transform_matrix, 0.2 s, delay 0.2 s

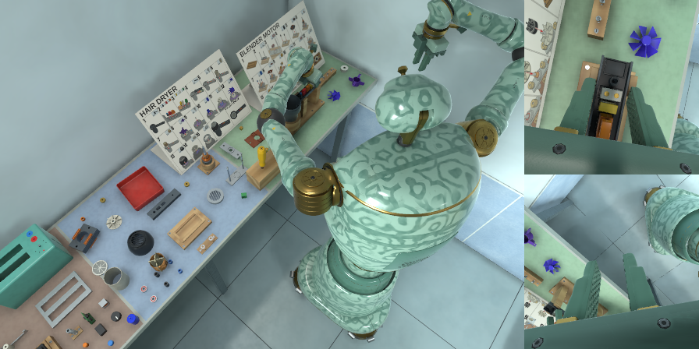R 400 -278 1161, 0 0 -100, -100 1 0, 25. L 649 -22 937, 23 -40 -89, -87 -50 0, 34. Base. Camera -308 484 2029, 49 -13 -86, -33 -94 -4
right matrix: -0.009 -1.000 -0.003 0.400 -1.000 0.009 0.003 -0.278 -0.003 0.003 -1.000 1.161; gripper: 0.025
left matrix: 0.442 -0.867 0.230 0.649 -0.771 -0.498 -0.397 -0.022 0.459 -0.002 -0.888 0.937; gripper: 0.034
base: 0.000 0.000 0.000

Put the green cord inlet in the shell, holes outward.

right matrix: -0.009 -1.000 -0.002 0.399 -1.000 0.009 0.003 -0.278 -0.003 0.002 -1.000 1.162
left matrix: 0.442 -0.867 0.230 0.649 -0.771 -0.498 -0.397 -0.022 0.459 -0.002 -0.888 0.991
